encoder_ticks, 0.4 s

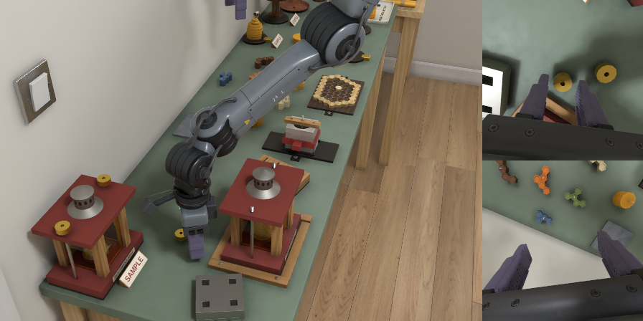R joints -35 -1 9 136 24 -102 -31, 218 -326 268, 0 0 -100, 0 100 0, 94. L joints 22 -4 15 44 21 -63 142, 492 301 33, 0 0 -100, -12 -99 0, 40. Torso joints 788. Base. Camera 639 1112 869, -23 -76 -60, -96 29 0
1652,2042,2156,3595,2318,883,1691,94,2296,2005,2224,2548,2282,1335,3660,40,788,0,0,2048

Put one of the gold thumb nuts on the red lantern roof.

1651,2042,2156,3595,2318,883,1691,94,2325,2014,2239,2469,2262,1384,3674,17,788,0,0,2048
